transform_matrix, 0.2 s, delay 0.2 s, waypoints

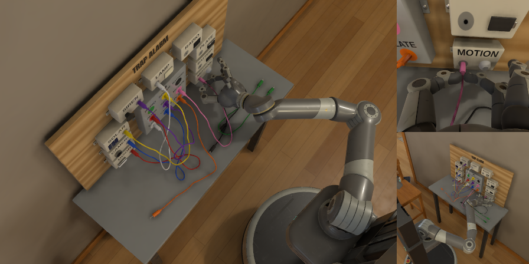R 756 -28 70, 92 11 -38, 12 -99 0, 1, tips 0 -14 156, 30 106 171, 0 11 159, -30 105 171. Base. Camera 234 574 1490, 26 -28 -92, -70 -72 3
matrix: 0.380 0.121 0.917 0.756 0.045 -0.993 0.112 -0.028 0.924 -0.001 -0.383 0.070; gripper: 0.001; thumb: 0.000 -0.014 0.156; index: 0.030 0.106 0.171; middle: 0.000 0.011 0.159; ring: -0.030 0.105 0.171
base: 0.000 0.000 0.000

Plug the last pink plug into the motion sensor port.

matrix: 0.391 0.110 0.914 0.757 0.038 -0.994 0.103 -0.029 0.920 -0.005 -0.393 0.068; gripper: 0.000; thumb: 0.000 0.000 0.149; index: 0.030 0.098 0.175; middle: 0.000 -0.013 0.145; ring: -0.030 0.098 0.176
